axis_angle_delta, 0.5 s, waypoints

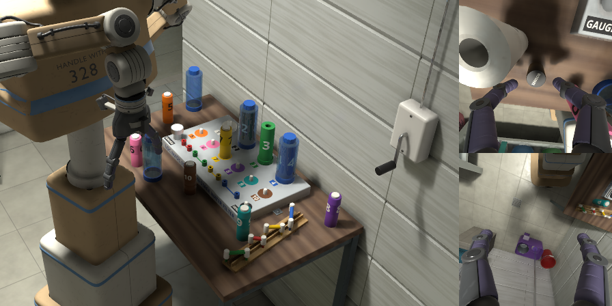R 367 -180 546, 0 0 -100, 0 100 0, 126, tips 0 -74 146, 0 74 147. L -198 374 70, 0 0 -100, 99 -13 0, 53, tips 0 35 146, 0 -35 147. Base. Camera 1145 -931 1410, -46 64 -61, 79 61 4

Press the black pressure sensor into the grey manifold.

right position: 0.0 0.0 0.0
left position: 0.1 0.1 -2.5; gripper: 1.4; thumb: 0.0 -1.7 -0.2; index: 0.0 2.0 -0.3
